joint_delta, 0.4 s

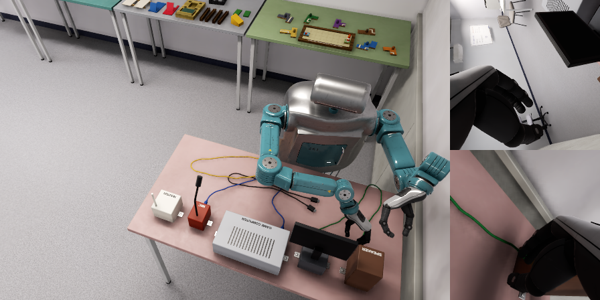R joints 109 10 -92 92 63 -59 24, 572 84 81, 26 -12 -96, 48 88 2, 28, tips 15 26 124, 19 69 125, 4 68 125. L joints 101 5 -15 76 45 -97 -65, 686 110 373, 76 7 -65, -9 100 0, 30, tips 15 -24 124, 21 -69 126, 4 -69 125. Torso joints 163. Base. Camera 1155 -357 1286, -63 -6 -77, -8 100 -1

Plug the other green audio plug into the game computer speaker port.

R525574478712379333783501t500500500i501499500m500500500 L499500500501500500500499t500500500m500501500 B500500500
